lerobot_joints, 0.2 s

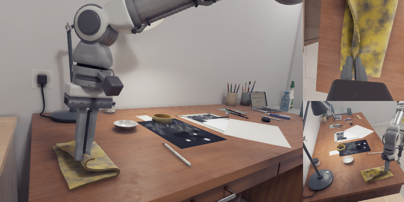R joints -53 77 -4 36 5 61 46, 459 558 48, 6 8 -99, 8 -99 -8, 4. Torso joints 274. Camera 88 635 220, 84 -52 -16, -52 -85 7
{"j1.pos": -53.1, "j2.pos": 76.6, "j3.pos": -4.3, "j4.pos": 36.2, "j5.pos": 4.9, "j6.pos": 61.4, "j7.pos": 45.8, "grip.pos": 5, "t1.pos": 273.6}

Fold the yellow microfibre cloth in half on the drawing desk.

{"j1.pos": -53.8, "j2.pos": 76.6, "j3.pos": -4.4, "j4.pos": 37.3, "j5.pos": 5.0, "j6.pos": 59.2, "j7.pos": 46.4, "grip.pos": 0, "t1.pos": 273.6}
